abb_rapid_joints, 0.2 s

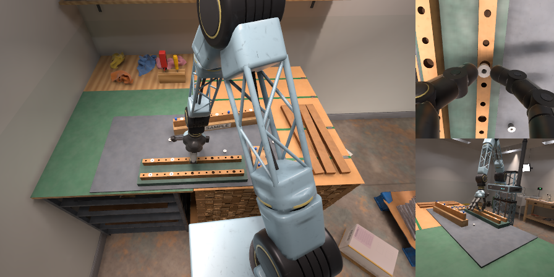R joints -17 38 4 125 14 15 10, 550 210 100, 1 11 -99, 100 -7 0, 14, tips 0 -21 176, 30 119 162, 0 17 178, -30 116 164. Torso joints 728. Camera 14 195 939, 60 -7 -80, -11 -99 0
MoveAbsJ [-17.0,38.2,3.7,124.6,14.2,15.1,10.2], vmax, fine, tool0;
g_MoveTo 14.3;
Set_thumb [0.0,-20.6,175.9];
Set_index [30.3,118.8,161.6];
Set_middle [0.0,17.0,178.3];
Set_ring [-30.3,115.9,164.5];
Set_torso [728.0];

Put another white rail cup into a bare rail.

MoveAbsJ [-16.9,38.6,3.7,124.4,14.2,14.9,10.2], vmax, fine, tool0;
g_MoveTo 10.4;
Set_thumb [0.0,-19.5,175.7];
Set_index [30.3,119.2,161.3];
Set_middle [0.0,14.8,177.5];
Set_ring [-30.3,121.5,158.9];
